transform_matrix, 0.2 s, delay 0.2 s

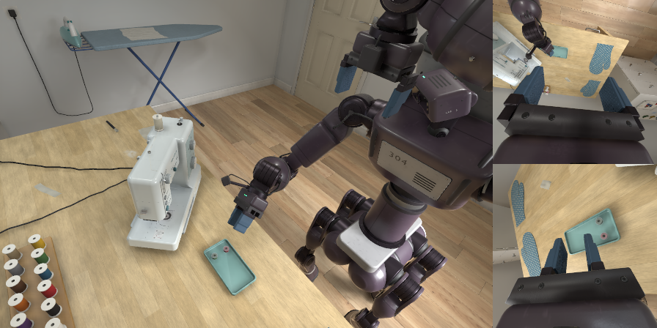R 684 -214 141, 74 21 -64, -15 -87 -47, 31. L 525 -72 578, 0 0 -100, 0 100 0, 94. Camera 997 145 786, -51 -57 -65, -79 60 9
right matrix: 0.654 -0.154 0.740 0.684 -0.446 -0.869 0.214 -0.214 0.610 -0.471 -0.637 0.141; gripper: 0.031
left matrix: -1.000 -0.001 0.000 0.525 -0.001 1.000 0.000 -0.072 0.000 0.000 -1.000 0.578; gripper: 0.094

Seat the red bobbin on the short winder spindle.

right matrix: 0.648 -0.233 0.725 0.691 -0.335 -0.942 -0.002 -0.223 0.684 -0.242 -0.689 0.108
